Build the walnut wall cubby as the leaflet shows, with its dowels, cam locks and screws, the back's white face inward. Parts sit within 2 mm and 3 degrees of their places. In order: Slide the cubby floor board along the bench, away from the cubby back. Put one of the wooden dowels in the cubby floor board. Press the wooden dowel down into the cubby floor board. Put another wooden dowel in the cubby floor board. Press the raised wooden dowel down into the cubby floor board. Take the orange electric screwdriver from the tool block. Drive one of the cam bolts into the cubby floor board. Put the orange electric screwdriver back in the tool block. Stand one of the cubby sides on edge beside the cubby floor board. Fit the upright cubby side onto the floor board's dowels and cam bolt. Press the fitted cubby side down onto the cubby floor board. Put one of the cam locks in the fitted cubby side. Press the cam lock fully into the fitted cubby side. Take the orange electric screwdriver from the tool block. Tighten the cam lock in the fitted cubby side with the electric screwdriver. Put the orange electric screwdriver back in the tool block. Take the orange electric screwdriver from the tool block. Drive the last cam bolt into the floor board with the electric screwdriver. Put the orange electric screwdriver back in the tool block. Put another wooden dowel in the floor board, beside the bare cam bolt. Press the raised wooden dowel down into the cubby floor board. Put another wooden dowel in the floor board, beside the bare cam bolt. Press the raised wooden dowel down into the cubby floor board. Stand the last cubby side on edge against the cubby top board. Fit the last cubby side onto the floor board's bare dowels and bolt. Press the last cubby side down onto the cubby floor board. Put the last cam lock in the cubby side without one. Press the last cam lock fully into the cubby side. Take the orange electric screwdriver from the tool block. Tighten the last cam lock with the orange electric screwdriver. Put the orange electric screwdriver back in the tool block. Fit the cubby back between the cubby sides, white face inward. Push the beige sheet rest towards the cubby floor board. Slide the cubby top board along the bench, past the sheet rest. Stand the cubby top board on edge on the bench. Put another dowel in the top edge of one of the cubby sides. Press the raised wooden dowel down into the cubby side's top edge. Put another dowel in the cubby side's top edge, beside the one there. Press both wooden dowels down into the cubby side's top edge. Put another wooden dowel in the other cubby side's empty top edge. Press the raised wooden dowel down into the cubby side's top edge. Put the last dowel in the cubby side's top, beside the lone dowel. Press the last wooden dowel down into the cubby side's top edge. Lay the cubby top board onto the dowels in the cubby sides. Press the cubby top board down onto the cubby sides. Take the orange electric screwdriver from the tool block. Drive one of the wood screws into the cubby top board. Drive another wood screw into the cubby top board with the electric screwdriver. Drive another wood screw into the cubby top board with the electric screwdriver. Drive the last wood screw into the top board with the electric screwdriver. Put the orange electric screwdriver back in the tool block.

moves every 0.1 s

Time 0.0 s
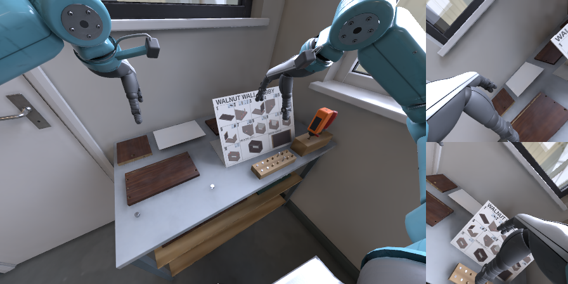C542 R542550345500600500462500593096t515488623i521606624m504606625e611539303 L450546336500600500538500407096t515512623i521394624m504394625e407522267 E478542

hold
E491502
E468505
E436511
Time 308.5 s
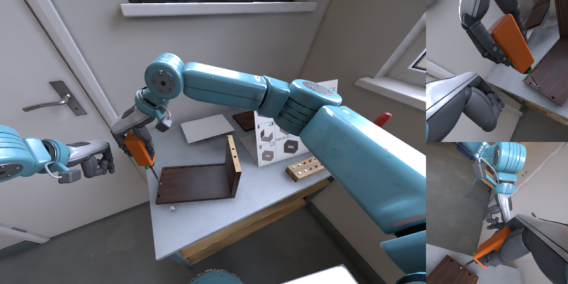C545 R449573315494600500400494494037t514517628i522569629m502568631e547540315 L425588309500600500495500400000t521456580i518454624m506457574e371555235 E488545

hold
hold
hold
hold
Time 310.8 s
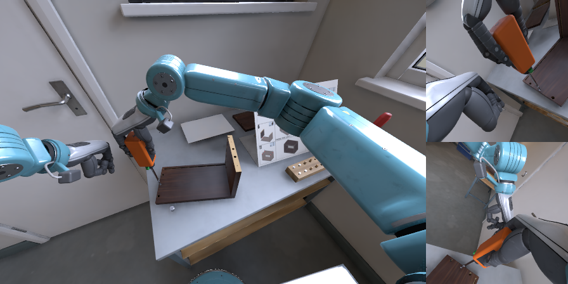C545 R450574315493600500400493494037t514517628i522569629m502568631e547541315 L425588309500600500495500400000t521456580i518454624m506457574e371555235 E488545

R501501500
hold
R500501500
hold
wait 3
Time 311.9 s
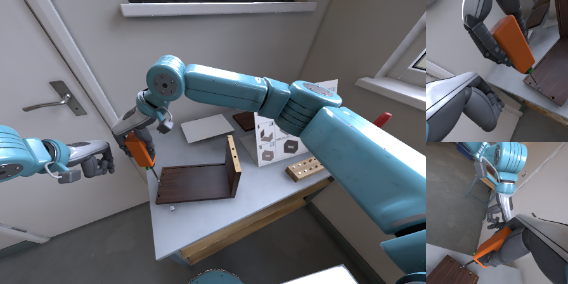C545 R450574315494600500400494494037t513517628i522569629m502568631e547541315 L425588309500600500495500400000t521456580i518454624m506457574e371555235 E488545

R500502500
hold
hold
R500503500
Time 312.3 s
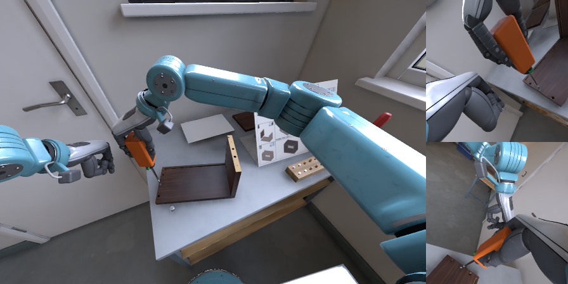C545 R450574315493600500400493494037t513517628i522569629m502568631e547541315 L425588309500600500495500400000t521456580i518454624m506457574e371555235 E488545

hold
hold
hold
hold
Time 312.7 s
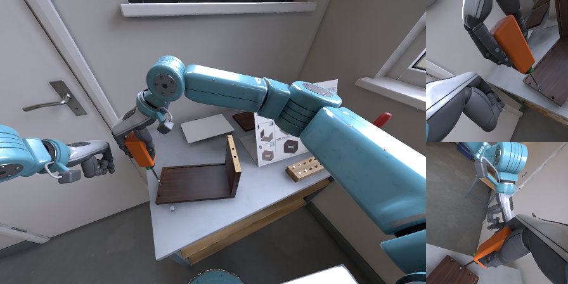C545 R450574315493600500400493494037t512517628i522568629m502568632e547541315 L425588309500600500495500400000t521456580i518454624m506457574e371555235 E488545

hold
hold
hold
hold
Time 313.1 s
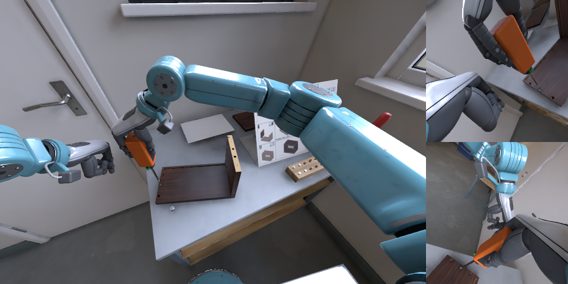C545 R450574315493600500400493494037t511517628i522568629m502568632e547541315 L425588309500600500495500400000t521456580i518454624m506457574e371555235 E488545

hold
hold
hold
hold
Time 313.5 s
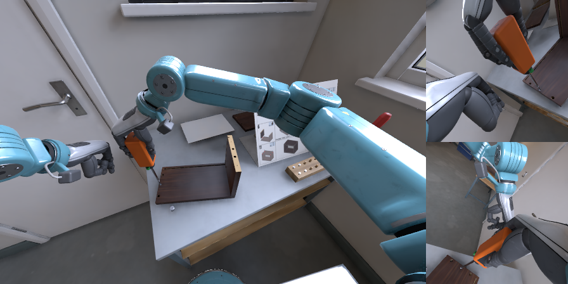C545 R450574315493600500400493494037t511517628i522568629m502568632e547541315 L425588309500600500495500400000t521456580i518454624m506457574e371555235 E488545

hold
hold
hold
R501503501
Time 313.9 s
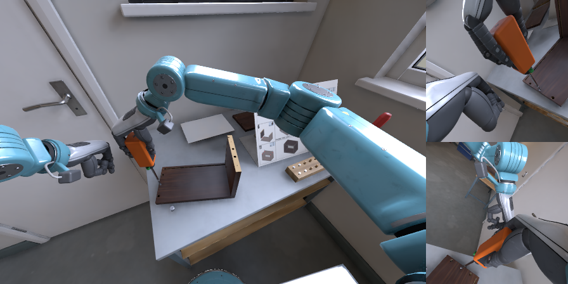C545 R449574315493600500400493494037t511517628i522568629m502568632e547541315 L425588309500600500495500400000t521456580i518454624m506457574e371555235 E488545

R501504501
hold
hold
R500505500
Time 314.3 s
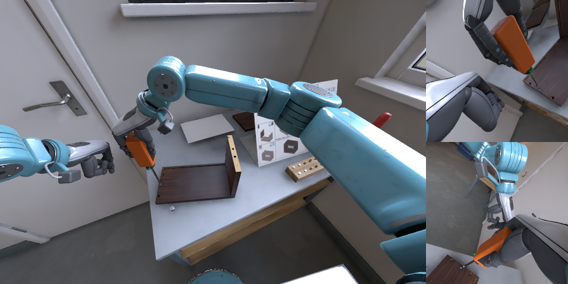C545 R450574315493600500400493494037t511517628i522568629m502568632e547541315 L425588309500600500495500400000t521456580i518454624m506457574e371555235 E488545

hold
hold
L500500501
hold
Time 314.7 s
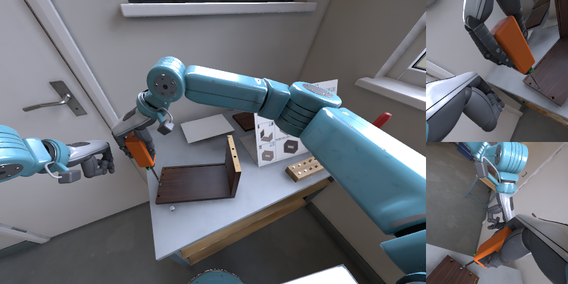C545 R449574315493600500400493494037t511517627i522568629m502569632e547541315 L425588309500600500495500400000t521456580i518454624m506457574e371555236 E488545

hold
hold
hold
hold
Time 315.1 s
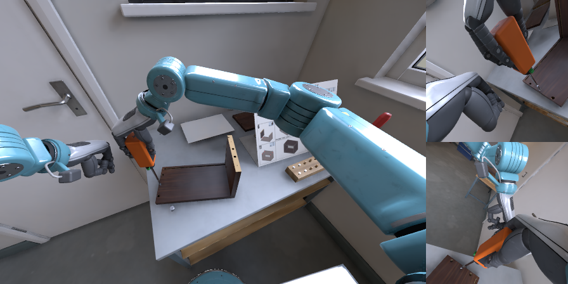C545 R449574315493600500400493494037t510517627i522568629m503569632e547541315 L425588309500600500495500400000t521456580i518454624m506457574e371555236 E488545

hold
hold
hold
hold
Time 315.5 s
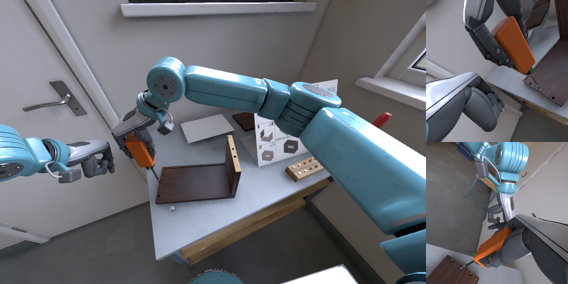C545 R449574315493600500400493494037t510517627i522568629m503569632e547541315 L425588309500600500495500400000t521456580i518454624m506457574e371555236 E488545

hold
hold
hold
hold
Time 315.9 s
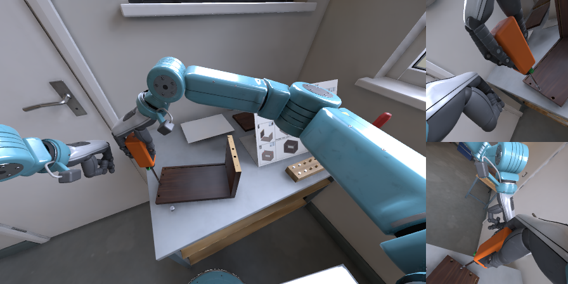C545 R449574315493600500400493494037t510517627i522568629m503569632e547541315 L425588309500600500495500400000t521456580i518454624m506457574e371555236 E488545

R501505501
hold
hold
R500506501
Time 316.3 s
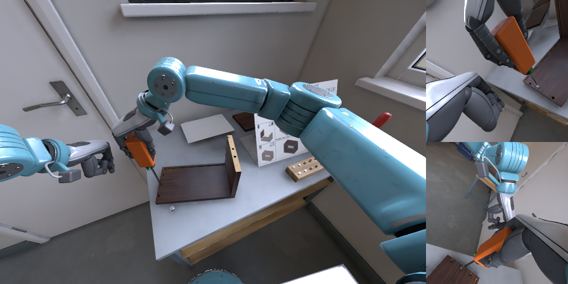C545 R450575315493600500400493494037t510517627i522568629m503569632e547541315 L425588309500600500495500400000t521456580i518454624m506457574e371555236 E488545

hold
R501507501
hold
R501507501
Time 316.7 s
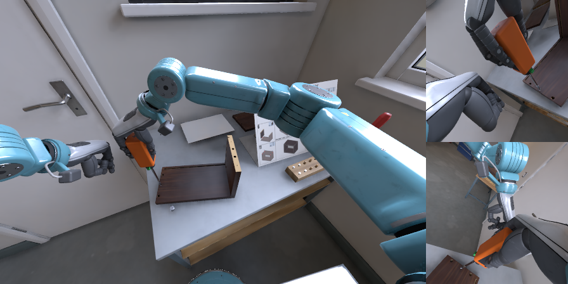C545 R449575315493600500400493494037t509517627i522568629m503569632e547542315 L425588309500600500495500400000t521456580i518454624m506457574e371555236 E488545

hold
hold
hold
hold
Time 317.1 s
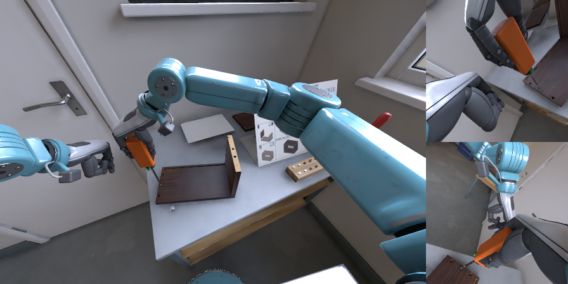C545 R449575315493600500400493494037t509517627i522568629m503569632e547542315 L425588309500600500495500400000t521456580i518454624m506457574e371555236 E488545

hold
hold
hold
hold
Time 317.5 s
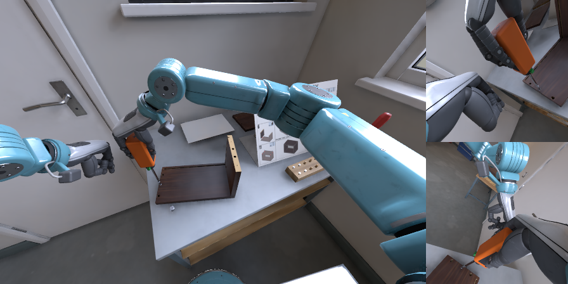C545 R449575315493600500400493494037t509517627i522568629m503569632e547542315 L425588309500600500495500400000t521456580i518454624m506457574e371555236 E488545

hold
hold
hold
hold
